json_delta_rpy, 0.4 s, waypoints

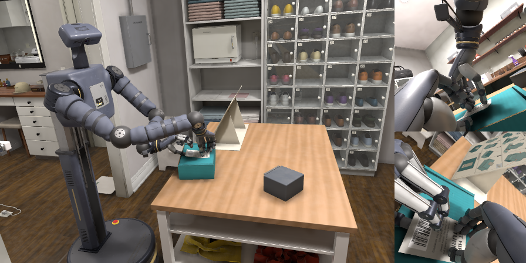R 635 -27 930, 3 -2 -100, 9 100 -1, 29, tips 15 25 124, 21 68 125, 4 70 125, -12 70 122, -28 72 109. L 562 -35 943, 85 11 -52, -50 -17 -85, 32, tips 15 -22 123, 23 -69 125, 6 -69 125, -10 -41 65, -22 -40 58. Base. Camera 956 -1265 1523, -25 90 -36, 97 24 -7

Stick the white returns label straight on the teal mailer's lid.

{"right": {"position": {"x": -0.5, "y": -1.0, "z": -8.0}, "rotation": {"roll": -0.9, "pitch": 0.6, "yaw": -0.1}, "grip": 0.36, "thumb": {"thumb_x": 0.0, "thumb_y": 0.0, "thumb_z": 0.4}, "index": {"index_x": 0.0, "index_y": 10.2, "index_z": 2.0}, "middle": {"middle_x": -0.2, "middle_y": 0.1, "middle_z": 0.1}, "little": {"little_x": 0.2, "little_y": -0.6, "little_z": -0.2}}, "left": {"position": {"x": -2.4, "y": -1.0, "z": -0.3}, "rotation": {"roll": 0.5, "pitch": 0.4, "yaw": -0.6}, "grip": 0.45, "thumb": {"thumb_x": 0.4, "thumb_y": 11.6, "thumb_z": 1.4}, "index": {"index_x": 0.0, "index_y": -0.1, "index_z": 0.0}, "middle": {"middle_x": 0.9, "middle_y": 0.5, "middle_z": 0.1}, "ring": {"ring_x": 0.0, "ring_y": 0.6, "ring_z": 0.7}, "little": {"little_x": 0.5, "little_y": 1.0, "little_z": 1.5}}, "base": {"forward": -0.1, "left": 0.0, "turn_left": 0.0}}
